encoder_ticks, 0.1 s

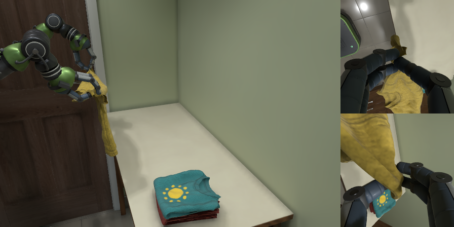R joints 7 -3 122 15 -104 -7, 567 -205 361, 83 21 -52, 55 -9 83, 0, tips 0 -4 141, 12 7 144, -12 6 144. L joints 3 4 119 23 -72 164, 567 180 361, 20 -17 -96, 92 -30 25, 0, tips 0 4 141, 12 -6 145, -12 -4 144. Torso joints 836. Base. Camera 529 -1107 649, 30 87 -40, 94 -33 -2
2122,2019,3437,2217,868,1969,0,0,-4,141,12,7,144,-12,6,144,2081,2092,3401,2305,1225,3909,0,0,4,141,12,-6,145,-12,-4,144,836,0,0,2048

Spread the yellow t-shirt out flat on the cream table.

2122,2019,3437,2217,867,1969,0,0,10,133,12,-6,138,-12,-6,138,2082,2092,3401,2305,1225,3909,0,0,-12,132,12,9,137,-12,9,137,836,-1,0,2048
